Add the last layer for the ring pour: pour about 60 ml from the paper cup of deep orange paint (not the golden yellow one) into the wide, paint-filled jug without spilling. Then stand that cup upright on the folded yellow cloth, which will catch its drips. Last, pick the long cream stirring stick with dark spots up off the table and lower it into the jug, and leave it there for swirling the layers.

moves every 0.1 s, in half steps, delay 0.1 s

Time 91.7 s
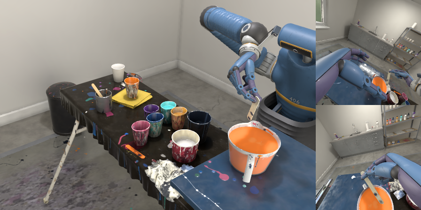C533 R581615435531555422407502464000t516540643i515554642m507535573r491536557e570610605 L652580440410540520519495598116t515527639i523389642m506389642r489389637e732675435

R539494490
hold
Rt501507500i501493498m500500496
hold
hold
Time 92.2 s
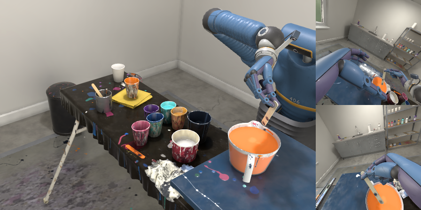C533 R587616433530555422407500464000t517541643i515554642m506535572r491536557e572609603 L652580440410540520519495598116t515527639i523389642m506389642r489389637e732675435

Rt500508499i501491497m500500496
R502494503
R499494503
Rm501501496
hold
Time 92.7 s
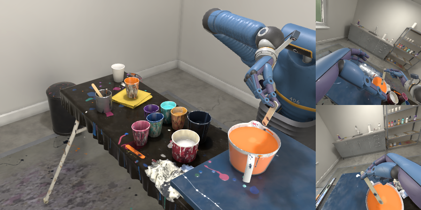C533 R587615433530555422407500464000t517541643i515554642m506535570r491536557e572609603 L653580440410540520519495598116t515527639i523389642m506389642r489389637e732675435

hold
R501520502495500508500
R499544498490500513500e479534492
R498566497487500517500e465554489
R497576495485500518500e465556489
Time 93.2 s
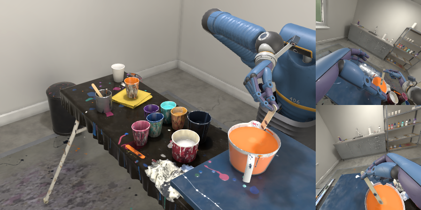C533 R587621432527553419407492464000t517541643i515554642m507535569r491536557e568614603 L653580440410540520519495598116t515527639i523389642m506389642r489389637e732675435

R501570497485500518500
R504562500490500513500
R503554501494500509500
R501548502496500505500
R499544503
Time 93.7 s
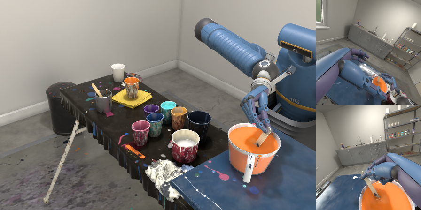C533 R587639430520548415409477465000t517541643i515554642m507535569r491536557e563622602 L653580440410540520519495598116t515527639i523389642m506389642r489389637e732675435

R499542503
R499538503e490530487
R499536503t500506499i501493498m500501498e494522490
R499520503t500502500i500498500m500500499e495520489
R500506504t500499500i500501500m500500499e499510491
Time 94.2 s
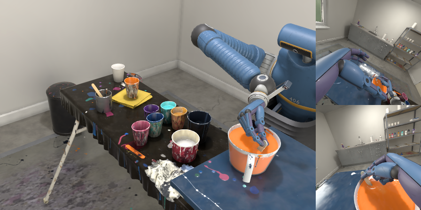C533 R587650430520548415409477466000t518541643i515555643m507535569r491536557e560627601 L653580440410540520519495598116t515527639i523389642m506389642r489389637e732675435

Rm500499500e501508490
Rt499498500i500500499
Ri500501499m500500499
Rt499496501i500503500
R501494502t498490501i500506500m500500502r500498504
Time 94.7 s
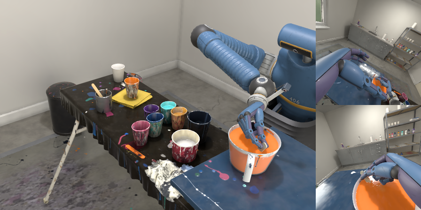C533 R586651431520548415409477466000t518539643i514557642m506534570r491536557e560627601 L653580440410540520519495598116t515527639i523389642m506389642r489389637e732675435

Rt498484501i501508500r500498506
Rt498483501i501509500m501500503r500498507
Ri500505500m500502506r500499507
Rm500501506r500498506
Rt498496500i500499500m500501506r500499505
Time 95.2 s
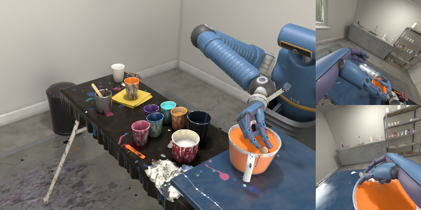C533 R587651430520548415409477466013t517522645i515567642m506534575r491533567e560627601 L653580440410540520519495598116t515527639i523389642m506389642r489389637e732675435

Ri500498500m501500503r500499503
Ri500497500m501500503
hold
hold
Rt498499499m500501503
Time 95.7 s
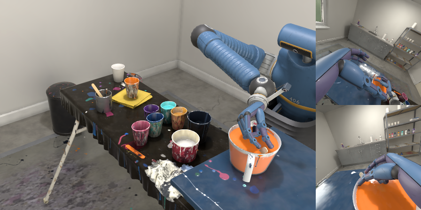C533 R587651430520548415409477466014t517520645i515564642m506533577r491531570e560627601 L653580440410540520519495598116t515527639i523389642m506389642r489389637e732675435

hold
hold
R499496503m500501503
hold
Rt498498499
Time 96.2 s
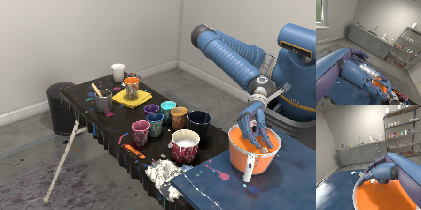C533 R586651430520548415409477466014t517521645i515564642m506534578r491531570e560627601 L653580440410540520519495598116t515527639i523389642m506389642r489389637e732675435

Rm500500503
hold
hold
R500476507t499495499i500502500
R498456513t499497499i500501500
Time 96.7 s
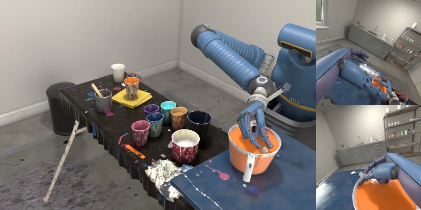C533 R586651430520548415409477466013t517521644i515564642m506534580r491531570e560627601 L653580440410540520519495598116t515527639i523389642m506389642r489389637e732675435

R496436521t499493499i500504500
R494428529502500499500t498497499i501500500e508468521
R491424543506500494500t498493499i500503500e507462534
R487422559507500489500t499496499i499500500e500462547
R481426573508500486500t499493498i500504500e495468557
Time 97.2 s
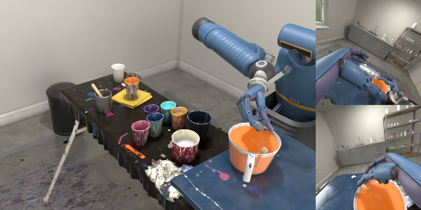C533 R585634438521550416408480465018t517518644i515567642m506534581r491531570e561617611 L653580440410540520520495598116t515527639i523389642m506389642r489389637e732675435

R480428578509498485500t499497499i501500500e493472561
R481430580512498485500t499493498i501503500
R482430577512500485500t499496499i500499500
R486442565509500488500t498492498i499503500e483506537
R488458550506500491500t498490498i499506500e475526517
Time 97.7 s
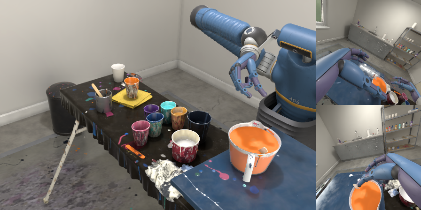C533 R580617457528553420407496464020t517517644i515569642m506534581r491531570e559611628 L653580440410540520519495598116t515527639i523389642m506389642r489389637e732675435

R492478529504500495500t499486498i500510500e482526502
Rt499485497i500511500
Rt499485497i500511500
Rt499486497i500511500
Rt499486497i500510500
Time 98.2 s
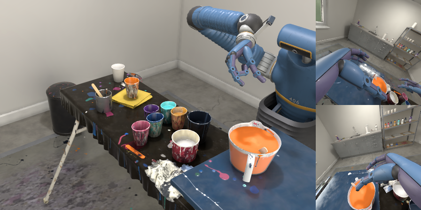C533 R579613462530555422407499464042t516503643i515584642m506534582r491531571e557613629 L653580440410540520520495598116t515527639i523389642m506389642r489389637e732675435

Rm500500499
R499498503t499494499
hold
hold
hold
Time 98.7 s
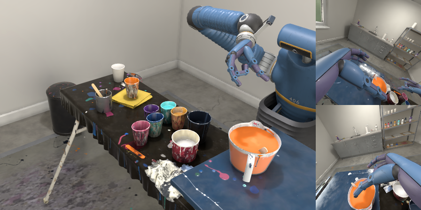C533 R579613462530554422407499464058t515490641i515592642m506534581r491531571e557613629 L653580440410540520519495598116t515527639i523389642m506389642r489389637e732675435

hold
hold
hold
hold
hold
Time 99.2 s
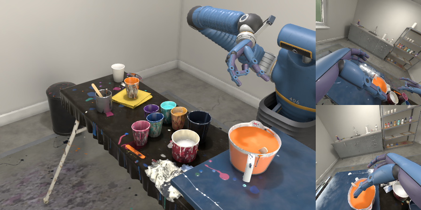C533 R579613462530554422407499464058t515490641i515592642m506534581r491531571e557613629 L653580440410540520519495598116t515527639i523389642m506389642r489389637e732675435

hold
hold
hold
hold
hold
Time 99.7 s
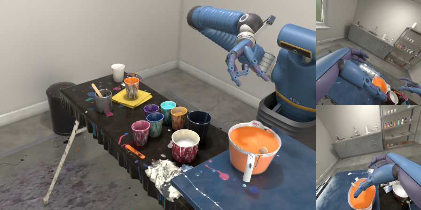C533 R579613462530554422407499464058t515490641i515592642m506534581r491531571e557613629 L653580440410540520519495598116t515527639i523389642m506389642r489389637e732675435

done
